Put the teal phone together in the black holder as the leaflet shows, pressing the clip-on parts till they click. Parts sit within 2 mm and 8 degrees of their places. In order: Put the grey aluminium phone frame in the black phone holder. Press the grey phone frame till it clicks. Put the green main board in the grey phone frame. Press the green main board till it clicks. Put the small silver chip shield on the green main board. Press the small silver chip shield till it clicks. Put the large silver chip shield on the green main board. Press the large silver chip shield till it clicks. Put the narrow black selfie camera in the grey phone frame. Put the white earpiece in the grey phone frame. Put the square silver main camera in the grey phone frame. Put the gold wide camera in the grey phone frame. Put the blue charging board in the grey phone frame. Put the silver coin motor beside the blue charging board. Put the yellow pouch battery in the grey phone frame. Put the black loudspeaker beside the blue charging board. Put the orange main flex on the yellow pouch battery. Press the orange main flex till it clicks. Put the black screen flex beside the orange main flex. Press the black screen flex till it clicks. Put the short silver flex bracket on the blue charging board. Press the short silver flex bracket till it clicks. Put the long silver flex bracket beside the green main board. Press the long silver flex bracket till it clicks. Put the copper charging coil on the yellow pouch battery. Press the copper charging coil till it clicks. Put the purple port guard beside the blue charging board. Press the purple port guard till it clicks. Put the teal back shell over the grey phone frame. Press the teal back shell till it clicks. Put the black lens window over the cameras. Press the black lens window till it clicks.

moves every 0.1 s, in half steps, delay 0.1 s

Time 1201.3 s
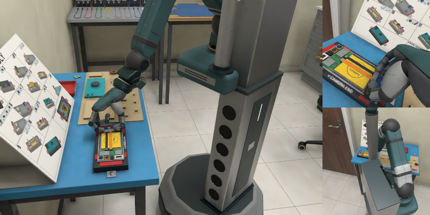C532 R463625424511592464403501474014t517525606i518564608m507543569e521505487

R497500501497506495500
Ri500497499
hold
hold
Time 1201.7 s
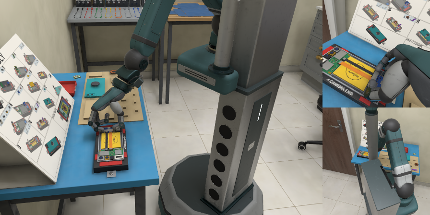C532 R462625424513592462402504478014t518525607i518564609m507543569e521505488

hold
R499502502
R499504502
R500506500
hold
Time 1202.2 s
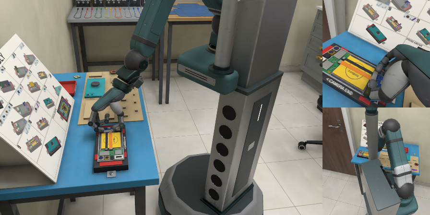C532 R462625424512592462402504478013t518525607i518564608m507543569e521505488

hold
Rt499501499
Rt500500499i500499500
Rt500499500i500501500
Rt500497500i500503500
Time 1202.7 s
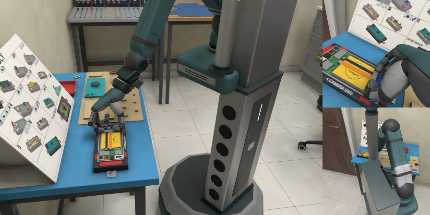C532 R462626424512592462402504478014t518525607i518564608m507543569e521506487

Rt499494501i499506500
Rt499497500i499507500m500500503
Rt499500499m500500504
Rt499502499m500500504
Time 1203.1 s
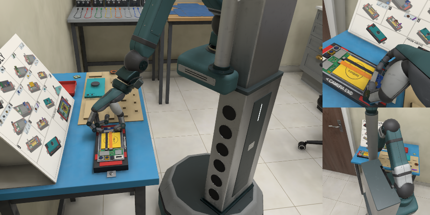C532 R462626424512592462402504478021t517520607i517570608m507543570e521506487

hold
Rm499500502
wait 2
R500500500501496503500
R502500501503492505500
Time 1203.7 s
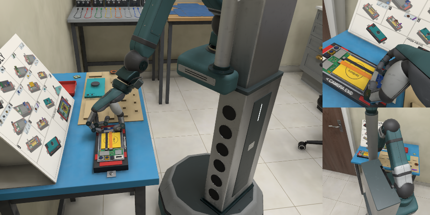C532 R462626424512592462402504478020t517522606i517572608m506543574e521506487

R503500499505488510500
R503500499505486510500
R503502499504490508500
R503502499503492505500
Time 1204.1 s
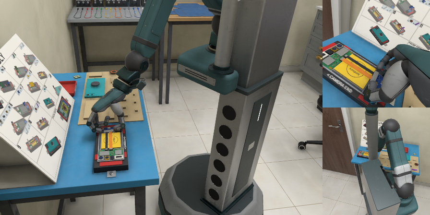C532 R462626424510593466404499471020t517522606i517572608m506543574e521506487

hold
hold
R500502500500500500500
Rt500504500i501494499
hold
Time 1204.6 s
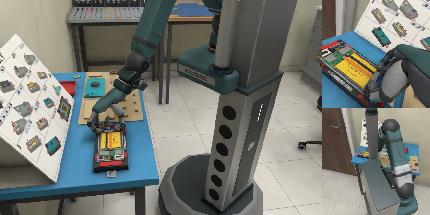C532 R463626424509594468405498468020t517523606i517572608m506543574e521506487

Ri501495500
R499502502t500501500i500495500
Rt499497500i500495500
Rt500498501i500499500
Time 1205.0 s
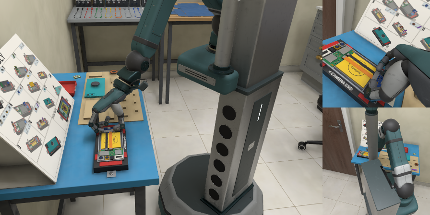C532 R463626424509594468405498468014t517526606i518566608m506543574e521506487

Rt500501500i501499499m500500499
Ri500499499m500500497
Rt500502500i500498499
Rm501500497
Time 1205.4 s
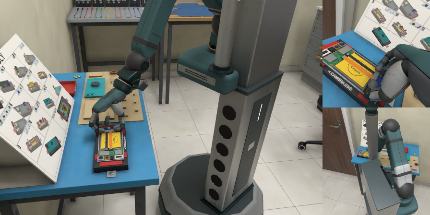C532 R463626424509594468405498468014t518525606i518565608m506543573e521506487

Rm501500497
R500502500
hold
R500500500498502499500
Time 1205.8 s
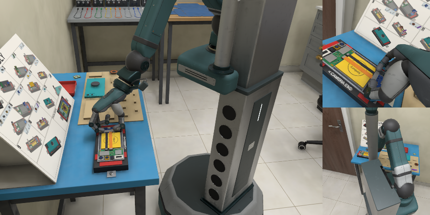C532 R463626424509594468405498468014t518525606i517565608m507543569e521506487

R500500500497506497500
R497498501496508492500
R497496501497510491500
R497496501496508492500
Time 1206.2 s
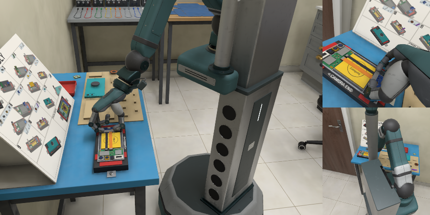C532 R463626424511593465404500472014t518525607i517565608m507543569e521506487

R497498501497506495500
hold
hold
R500500500
R500502500
